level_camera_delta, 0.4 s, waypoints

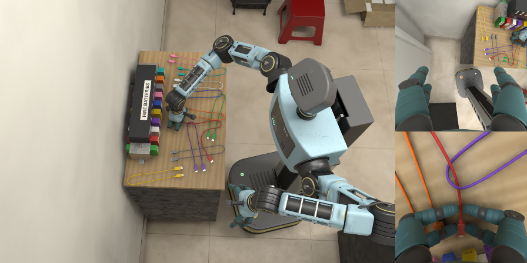R -111 1643 765, -1 100 0, -37 0 -93, 7, tips 19 -12 108, 19 12 108, -19 13 108, -19 -13 108. L 118 1282 282, -33 93 14, -1 -15 99, 112, tips 19 66 131, 19 -66 131, -19 -66 131, -19 66 131. Base. Camera 2435, -1 92 40, 100 1 0

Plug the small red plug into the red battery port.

R500504500500500500493t500508501i500493501m500501501r500498501 L500500500500500500500 B500500500
